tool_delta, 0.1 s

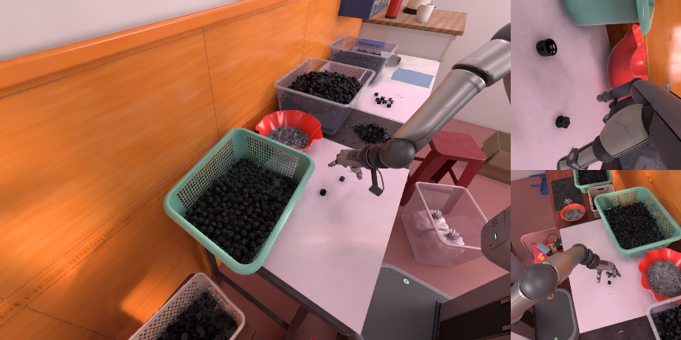R 281 507 496, 24 91 35, -82 0 57, 60, tips 13 -11 103, 13 88 104, 6 37 62, -8 34 55. Camera 556, 0 71 70, 100 0 0

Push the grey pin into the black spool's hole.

R499500501499501502496t500504501i500496501m500500499r500500500
